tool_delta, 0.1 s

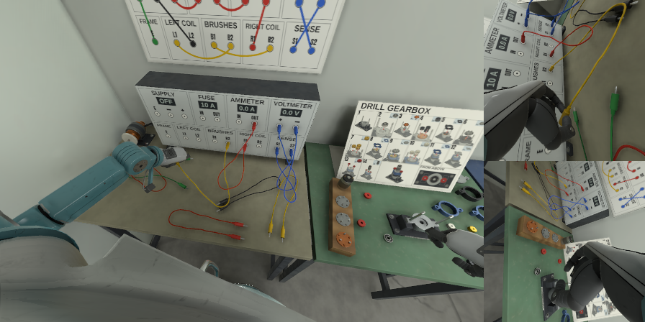R 468 455 104, 35 92 19, -47 0 88, 11, tips 18 28 106, 17 66 108, 6 43 74. L -247 539 438, -28 86 43, -84 0 -55, 2, tips 18 -34 107, 18 -57 108, 6 -45 63. Base. Head 21 51. Camera 618, 0 77 64, 100 0 0

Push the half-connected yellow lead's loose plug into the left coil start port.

R500500500500500500501t500500500i500500499m500500500 L489491510512501521498t501495498i501505497m500500500
